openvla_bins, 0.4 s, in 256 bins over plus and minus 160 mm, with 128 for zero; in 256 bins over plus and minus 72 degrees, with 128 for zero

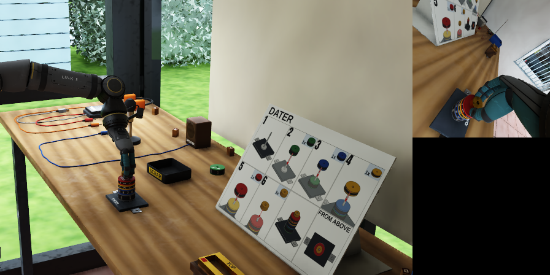R -205 87 1480, -3 94 33, 36 32 -88, 22, tips 13 22 105, 20 56 105, 6 57 106. Base. Camera 1459, 4 -94 -33

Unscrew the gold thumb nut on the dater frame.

128 128 128 129 103 120 13 128 138 125 128 126 127 127 126 126 128 128 128
